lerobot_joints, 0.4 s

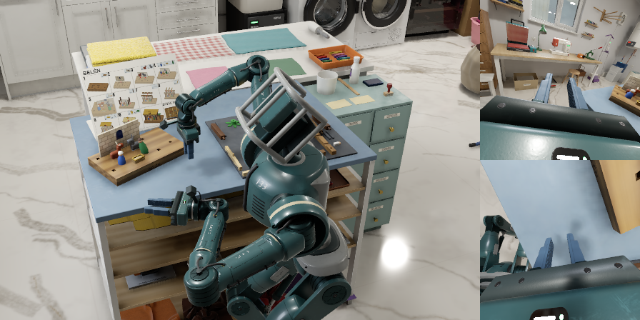R joints 12 122 -10 125 -62 76 9, 310 -388 97, 0 -1 -100, 27 -96 1, 28. L joints 83 28 -92 137 -8 -94 -92, 455 13 177, 97 -26 0, -26 -97 -1, 30. Torso joints 313. Base. Camera 397 1368 1225, -13 -82 -55, -99 16 0
{"right_j1.pos": 11.7, "right_j2.pos": 122.0, "right_j3.pos": -10.0, "right_j4.pos": 124.6, "right_j5.pos": -62.1, "right_j6.pos": 75.9, "right_j7.pos": 9.5, "right_grip.pos": 26, "left_j1.pos": 83.1, "left_j2.pos": 28.1, "left_j3.pos": -91.7, "left_j4.pos": 136.7, "left_j5.pos": -8.1, "left_j6.pos": -93.7, "left_j7.pos": -91.8, "left_grip.pos": 28, "t1.pos": 313.4, "forward.pos": 0.0, "left.pos": 0.0, "turn_left.pos": 0.0}

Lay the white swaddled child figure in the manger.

{"right_j1.pos": 12.0, "right_j2.pos": 122.1, "right_j3.pos": -10.1, "right_j4.pos": 124.8, "right_j5.pos": -62.1, "right_j6.pos": 75.9, "right_j7.pos": 9.5, "right_grip.pos": 26, "left_j1.pos": 83.1, "left_j2.pos": 28.1, "left_j3.pos": -91.6, "left_j4.pos": 136.8, "left_j5.pos": -8.1, "left_j6.pos": -93.8, "left_j7.pos": -91.8, "left_grip.pos": 28, "t1.pos": 313.4, "forward.pos": -94.4, "left.pos": -10.1, "turn_left.pos": -0.2}
